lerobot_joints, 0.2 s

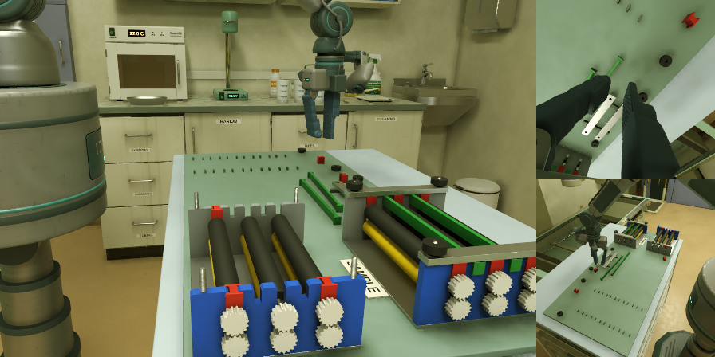R joints 0 53 84 0 42 75, 669 1 123, 1 0 -100, 97 26 1, 23. Torso joints 283. Base. Camera 296 -905 296, 24 93 -28, 97 -25 1
{"j1.pos": -0.2, "j2.pos": 53.0, "j3.pos": 84.1, "j4.pos": -0.3, "j5.pos": 42.0, "j6.pos": 75.3, "grip.pos": 25, "t1.pos": 283.1, "forward.pos": 0.0, "left.pos": 0.0, "turn_left.pos": 0.0}

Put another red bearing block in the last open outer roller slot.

{"j1.pos": -5.2, "j2.pos": 56.6, "j3.pos": 76.9, "j4.pos": 0.2, "j5.pos": 45.7, "j6.pos": 87.8, "grip.pos": 25, "t1.pos": 283.1, "forward.pos": 0.2, "left.pos": -0.2, "turn_left.pos": 0.0}
